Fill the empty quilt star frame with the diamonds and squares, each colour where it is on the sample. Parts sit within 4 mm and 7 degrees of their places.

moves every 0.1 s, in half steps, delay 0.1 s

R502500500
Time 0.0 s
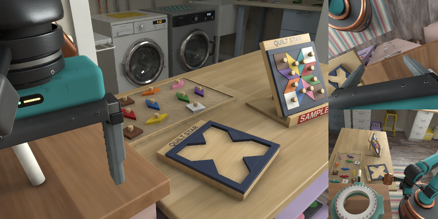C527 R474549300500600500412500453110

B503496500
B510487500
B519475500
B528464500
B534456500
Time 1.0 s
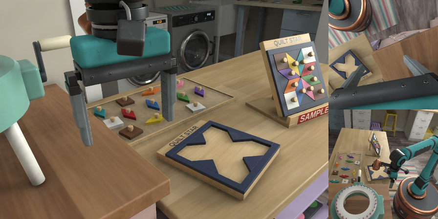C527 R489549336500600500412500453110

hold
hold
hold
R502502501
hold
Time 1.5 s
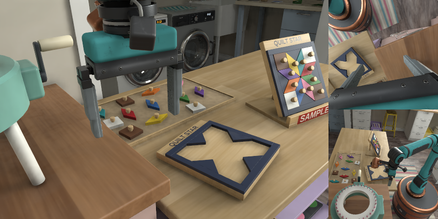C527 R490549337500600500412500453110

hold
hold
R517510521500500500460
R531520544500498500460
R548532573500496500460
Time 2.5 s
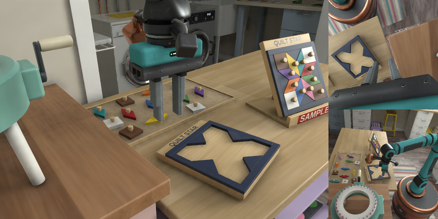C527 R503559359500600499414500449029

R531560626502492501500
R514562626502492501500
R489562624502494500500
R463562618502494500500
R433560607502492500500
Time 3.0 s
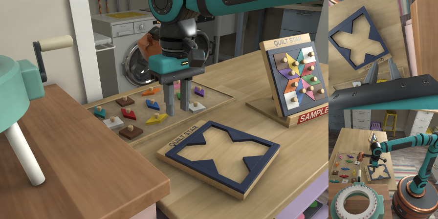C527 R506571386500600499417499445029

R411556593502492500500
R396552583502492500500
R393550575502492501500
R397552568500494502500
R410556561500494502500
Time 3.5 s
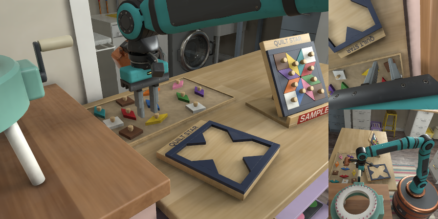C527 R487583406500600500420500440029

R436558542500494502500
R463556525
R486538510
hold
hold
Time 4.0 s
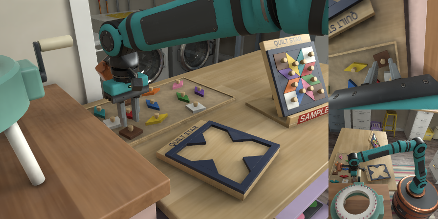C527 R476594413500600500422500437029

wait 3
R504500499
hold
hold
R504514501
R505528503500500498500
R505534505
R503528503
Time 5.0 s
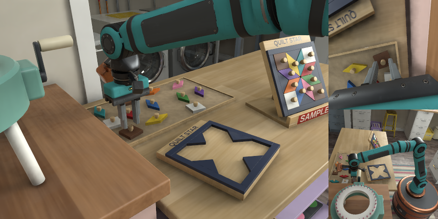C527 R476596413500600500422500437029

hold
hold
hold
R502502500500500502471
hold
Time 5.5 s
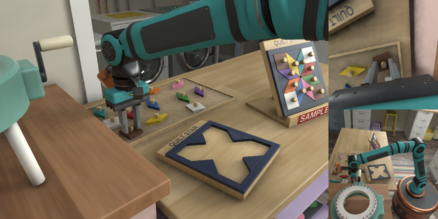C527 R476599414501600500422500437027

hold
hold
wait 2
R502474500
R507448496500502500500
R532426488500506500500
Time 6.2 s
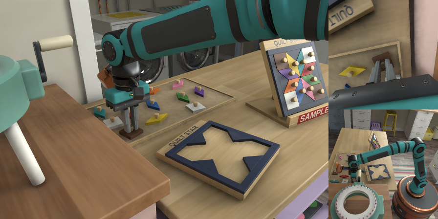C527 R476598414500600500422500437014

R564428476500508500500
R597448466500510500500
R619470457500510500500
R630490452500510498500
R634498451500510498500
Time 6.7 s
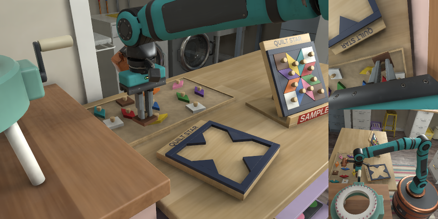C527 R489586409500600500419500442014

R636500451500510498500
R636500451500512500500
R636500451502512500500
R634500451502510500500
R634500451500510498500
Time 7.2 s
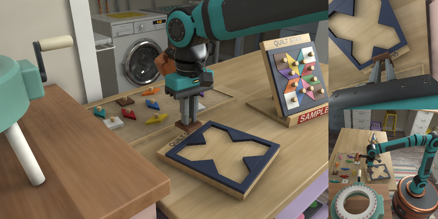C527 R518586398500600500414500449014

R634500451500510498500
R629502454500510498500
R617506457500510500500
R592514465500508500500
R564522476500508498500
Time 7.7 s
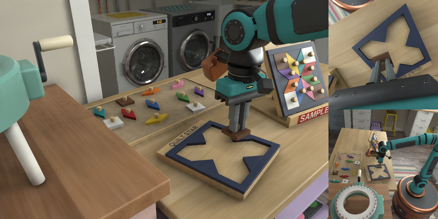C527 R546586388500600500411500455014

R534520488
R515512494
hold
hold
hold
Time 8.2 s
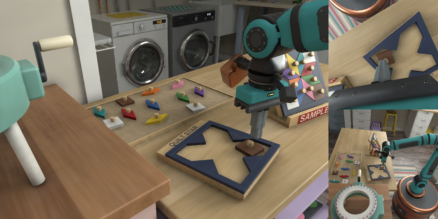C527 R554589385500600500409500459000

hold
R496504499500500500529
R490508500500500502500
R486514501
R488520501
R492526500
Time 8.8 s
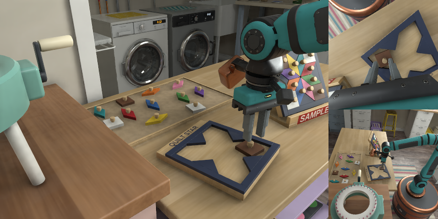C527 R552590386500600500409500459029

R498530499
R500530498
R502526500
hold
hold
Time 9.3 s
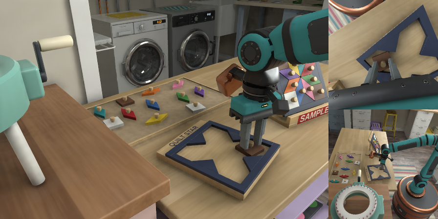C527 R551596386500600500409500459029

hold
R500502498500500500471
hold
hold
hold
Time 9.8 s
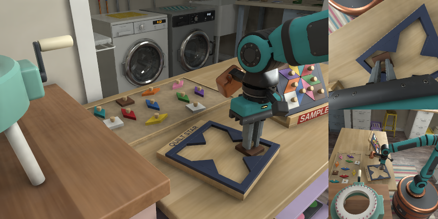C527 R551596386500600500409500459014

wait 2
R511500502
R519498504500496500500
R523498503502486500500
R521498501502476500500
R518500500500464500500
R518502500500460500500
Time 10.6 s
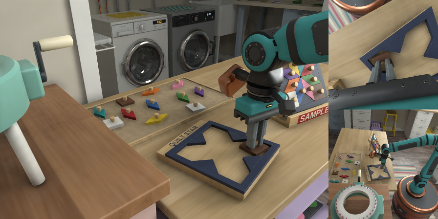C527 R555596386500600500413500450014

R515504501500470500500
hold
hold
hold
hold
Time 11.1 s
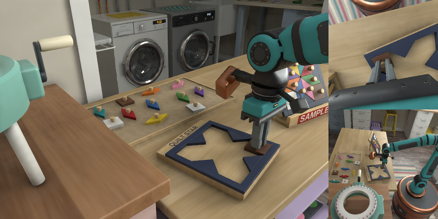C527 R557596387500600500422500437014

R501502498500500500515
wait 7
R500502498
hold
hold
hold
R500476502500504500500
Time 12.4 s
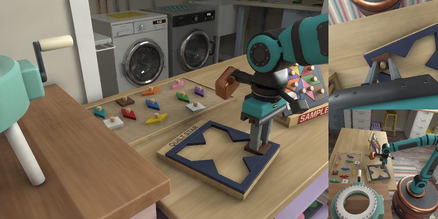C527 R557597386500600500422500437029

R496454509500510500500
R481444540500518500500
R464458571500524500500
R448478601500530500500
R443492615500532500500
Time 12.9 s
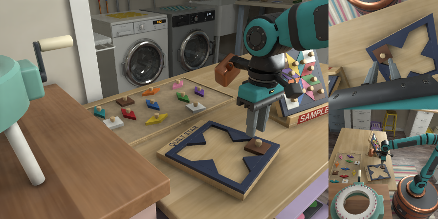C527 R554589392500600500417500444029

R440498619500532500500
R441500621500532500500
R441502621502532500500
R441502621502534500500
R438502620502532500500
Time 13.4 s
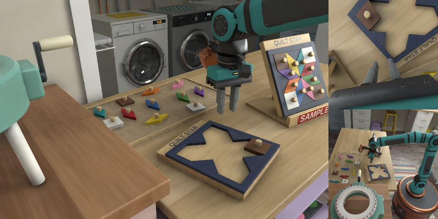C527 R540588420500600500405500468029

R438502620500532500500
R443508613500532502500
R449516603502532501500
R464530572502526501500
R480540544502520500500
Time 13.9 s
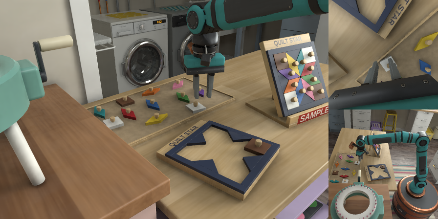C527 R529589442500600499401500489029

R492532516
R499518504500506500500
hold
hold
hold
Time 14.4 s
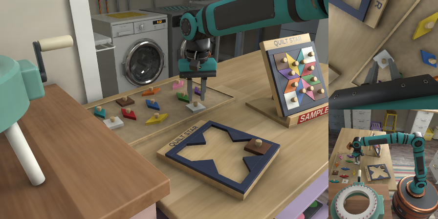C527 R526594448500600500400500499029

R500516500
R499530502
R499536502
R498528500
R500516498502500501500
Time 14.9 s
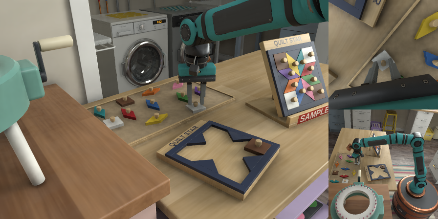C527 R526598449500600500400500498029

hold
hold
R502500500500500500471
hold
hold
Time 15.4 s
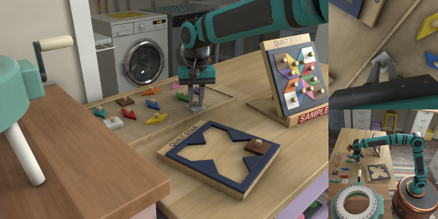C527 R525600449500600500400500498014

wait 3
R500474498
R501448494500498500500
R507428468500494500500
R513428435500492500500
R521448398500492500500
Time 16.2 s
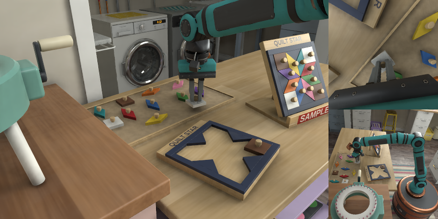C527 R526591446500600500400500497014

R524472377500492500500
R527492364500490500500
R527498364500490500500
R525502366500490500500
R524506379498492500500
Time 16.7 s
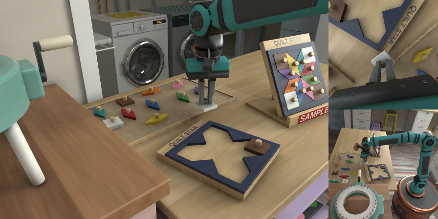C527 R530586423500600501400500490014

R520514405498492500500
R515522433
R508520463
hold
hold
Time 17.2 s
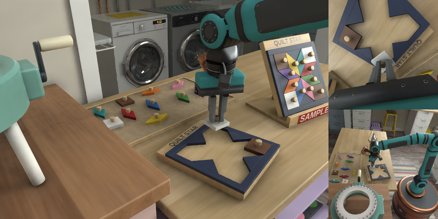C527 R534589403500600500401500486014

hold
R502514500500498500500
R501530498
R501538498
R502532500500498500500
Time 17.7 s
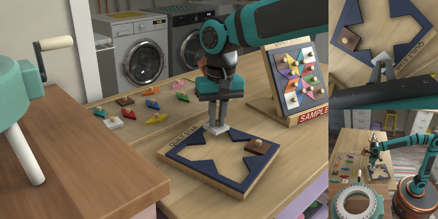C527 R534592403500600500401500485014

R501520504500484500500
R500512510500470500500
R499506515500458500500
R500504516500458500500
R500504510502470501500
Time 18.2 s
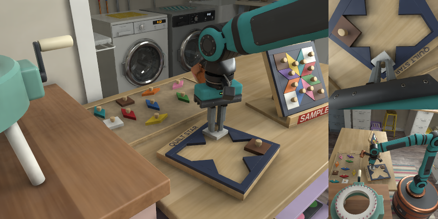C527 R534596406500600500406500465014

R501504506502484501500
hold
hold
R502502500500500500500
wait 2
R502502500500500500515
hold
